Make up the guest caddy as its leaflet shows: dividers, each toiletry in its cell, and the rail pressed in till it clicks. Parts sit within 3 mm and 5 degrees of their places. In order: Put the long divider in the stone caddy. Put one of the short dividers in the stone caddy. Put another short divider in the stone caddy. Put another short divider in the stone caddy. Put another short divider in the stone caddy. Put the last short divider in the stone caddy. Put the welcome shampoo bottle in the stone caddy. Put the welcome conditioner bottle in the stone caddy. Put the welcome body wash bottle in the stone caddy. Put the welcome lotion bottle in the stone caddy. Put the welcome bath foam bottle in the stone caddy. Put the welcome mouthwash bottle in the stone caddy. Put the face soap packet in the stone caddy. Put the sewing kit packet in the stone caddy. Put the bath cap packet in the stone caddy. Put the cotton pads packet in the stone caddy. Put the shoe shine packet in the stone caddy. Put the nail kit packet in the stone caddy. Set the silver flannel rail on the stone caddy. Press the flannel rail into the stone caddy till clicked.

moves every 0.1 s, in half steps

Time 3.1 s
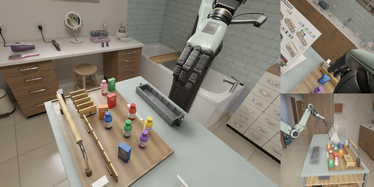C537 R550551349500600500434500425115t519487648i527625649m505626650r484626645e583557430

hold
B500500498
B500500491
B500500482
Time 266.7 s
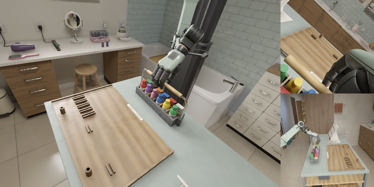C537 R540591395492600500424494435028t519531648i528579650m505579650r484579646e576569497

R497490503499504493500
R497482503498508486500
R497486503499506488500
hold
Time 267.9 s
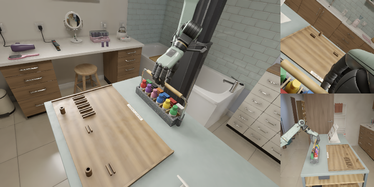C537 R539588396499600499421499438016t519537649i528572650m505572650r484571646e576569495

Rt500501500i500501500m500495500r500494500
Rt500503499i500499499m500499499r500494500
Rt502519495i499489497m500496498r500497499
Rt504535487i499481493m500492496r501495498
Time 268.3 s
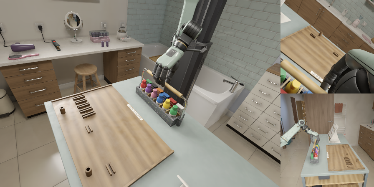C537 R539588396499600499421499438014t519537649i527570650m505569650r483567646e576569495

Rt506545479i499475489m501488494r501492497
Ri499476489r501493497
Ri498475489r501493497
Rt504543480m500489495r501493497
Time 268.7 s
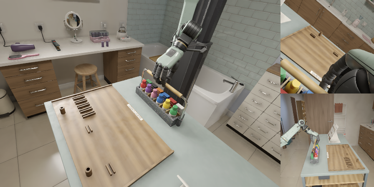C537 R539588396499600499421499438011t521539649i530569650m506568649r484567646e576569495

hold
hold
R498504499
R498510499
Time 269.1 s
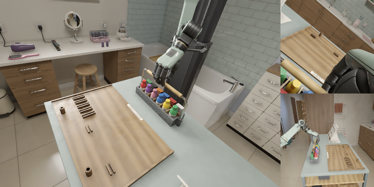C537 R540588396499600499422499438011t519539649i524569650m505569649r484567646e576569495

R500514500
R500518500
R498522499
R499526502
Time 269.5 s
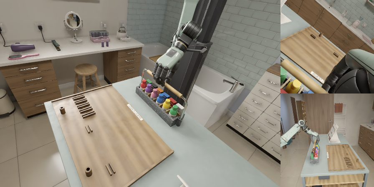C537 R540589396498600498422498438011t519539649i524569650m505568649r484566646e576569495

R499528502
R498532499
hold
hold
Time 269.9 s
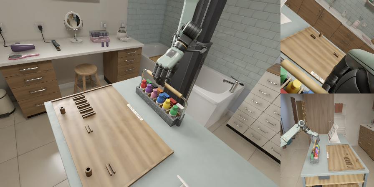C537 R540589396498600498422497438011t519539649i524569650m505568649r484566646e576569495

R499524502
R499516502
R499508502501502498500
R499500502
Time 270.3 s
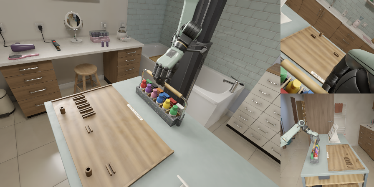C537 R540589396499600499422498438011t519539649i524569650m505568649r484566646e576569495

R499498502
R500498500
R500496500
R499494502
hold
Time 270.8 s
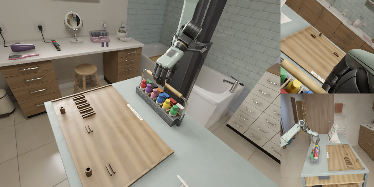C537 R540589396499600499422499438011t519539649i524569650m505568649r484567646e576569495

hold
R499498502t502523492i502487495m501494497r500496499
R500500500t501500500i500499500m500499500r500499500
R500502500t500499500i499501500m500501500r500501500
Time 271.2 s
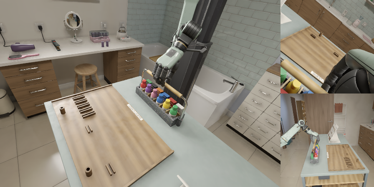C537 R540589396499600499421498438013t519538649i525569650m505569650r483567646e576569495

R500502500i499501500
Rt500501500i500501500m500501500r500502500
Rt500500499i500501500m500502500
Rt500497499i500505499m500505499r500506500
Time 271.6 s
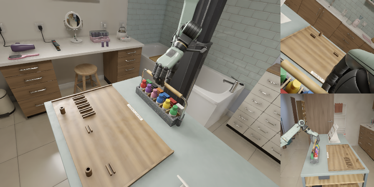C537 R540589396499600499421499438017t519536649i524572650m505571650r483569646e576569495

Rt500494499i501508499m500509500r500511499
Rt500493500i502510500m500510500r501511499
Ri502508501m500508501r500510500
Rt500498500i502504500r500505500
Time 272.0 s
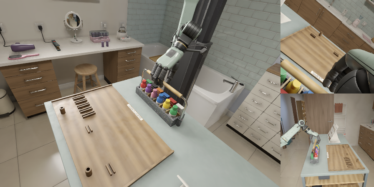C537 R540589396499600499421499439034t519529649i526582650m505582650r484582646e576569495

Rt500502500i501500500m501500500r500501500
R500490500t500499500i501502500m500502500r500503500
R500476500t500495500i501506500m500506500r500506500
R500466500t500491500i500509500m500510500r500509500
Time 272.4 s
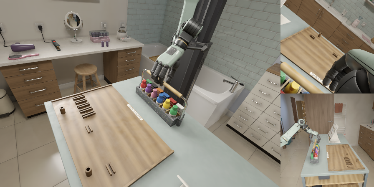C537 R540585396499600499421498439041t519527649i527586650m505586650r484587646e576569494

R500460500t500489500i500511500m500511500r500510500
R503454508t500489500i500511500m500511500r500511500
R509446519t500490500i500509500m500509500r500509500
R514444531r500506500
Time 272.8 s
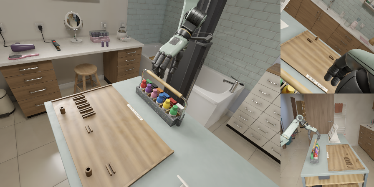C537 R541574399499600498421498439067t519514649i527599650m505599650r484600646e575568491

R518450541
R518462541i500501500
R515474533
R509486519
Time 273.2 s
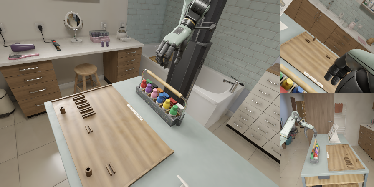C537 R544566407499600498421498438070t519511649i527600650m505601650r484601646e576568492

R503496508
hold
hold
hold
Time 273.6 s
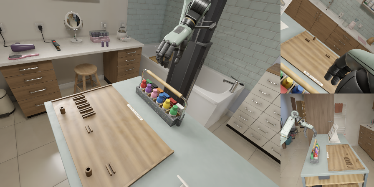C537 R545566407499600499421498438070t519511649i527600650m505601650r484601646e576568492

hold
hold
hold
hold
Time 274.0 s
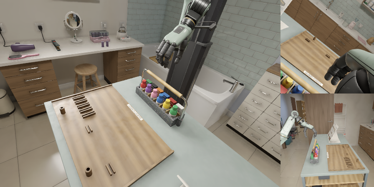C537 R545566408499600499421499438070t519511649i527600650m505601650r484601646e576568492

hold
hold
hold
hold
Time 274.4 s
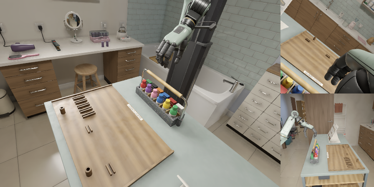C537 R545566407499600499421499438070t519511649i527600650m505601650r484601646e576568492

done
